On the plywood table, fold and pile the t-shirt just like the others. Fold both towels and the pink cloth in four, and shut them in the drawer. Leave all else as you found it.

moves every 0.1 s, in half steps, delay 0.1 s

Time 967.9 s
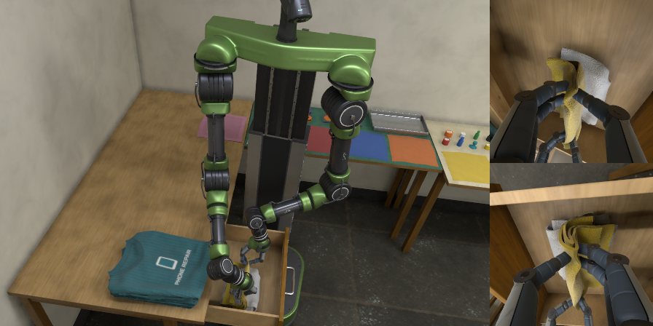C541 R516854453510598518401508511003t500492642i512513646m488512646e485765523 L520854490465592486593533484004t500510643i512490645m488488645e602767522

R508508500 L508508500500498498500
R516516499 L516518501499498496500
R522524498 L522526500499498494500
R524526499 L524528499499498494500
R522528500500500502500 L520528500499498494500
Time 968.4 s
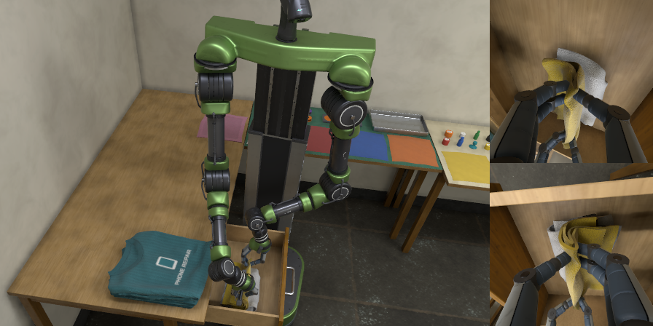C541 R518857453510598518401508511003t500492642i512513646m488512646e486765521 L523857490467593485594531484004t500510643i512490645m488488645e602767522

R520526500 L520528500501498494500
R518526498 L516526501
R516524499498498502500 L516524501499498494500
R514522499498498502500 L513522502
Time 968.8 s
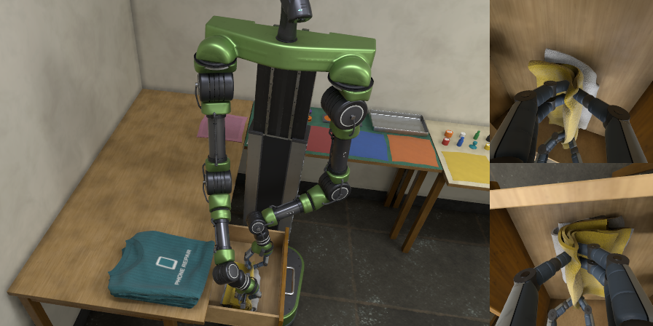C541 R521862452509598519401507511003t500492642i512513646m488512646e487763516 L526861489470594485595528485004t500510643i512490645m488489645e601767522

R512522500 L513522502499500496500
R510520500500500502500 L510520500499500496500m500515494
R508516500500500502500 L508516500
R504510501 L506510501
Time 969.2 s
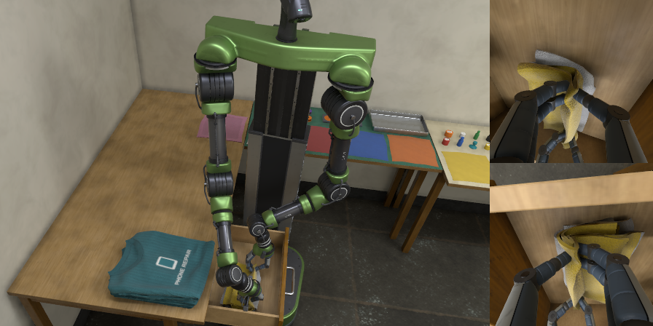C541 R523865452508598519401506511003t500492642i512513646m488512646e489762513 L528865489472595484595526485004t500510643i512490645m488489645e600768522

Lt500482491
hold
L500502502
hold
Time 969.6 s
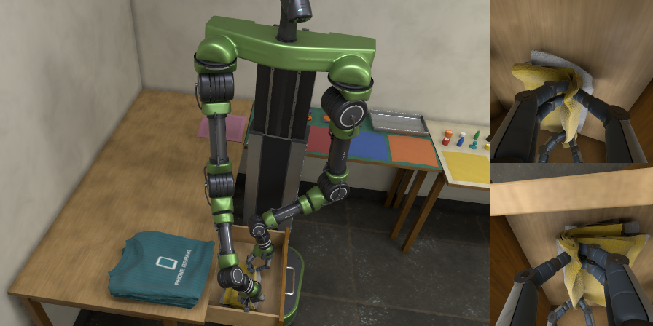C541 R524866452507598519401505511003t500492642i512512646m488512646e489762512 L528866489472595484596526485004t500510643i512490645m488489645e600768522

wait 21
R502500500 L502500502502500498500
R506498501t500513494i500485494m500485494 L504500501501500496500t500484492i500512495m500514494
R508498500t500509497i500489496m500489496 L506500501t500489495i500508497m500510496
R508498500500500502500t500497501i500498499m500499499 L507500503499498496500t500501500i500499500m500501500
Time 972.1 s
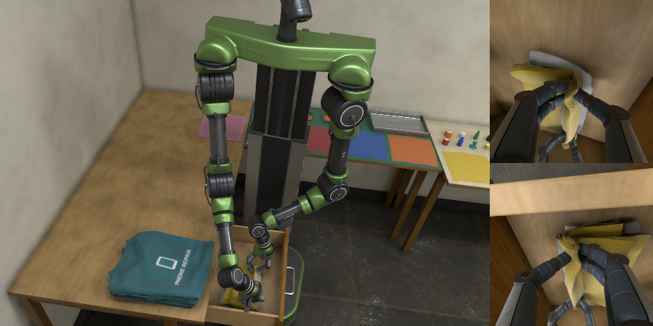C541 R524866452507598519401505511003t500492642i512513646m488512646e489762512 L529866489473595485596524485004t500510643i512490645m488489645e599768522

R506498501t500490503i500504500m500505500 L507500503499498496500t500508503i500493502m500494502
R506498501t500489503i500505500m500506500 L506498501499498494500t500509503i500492502m500492502
R506498501t500488503i500508501m500508501 L506498501t500510502i500491502m500491501
R506496501t500490502 L504498499499500496500i500492501m500493501
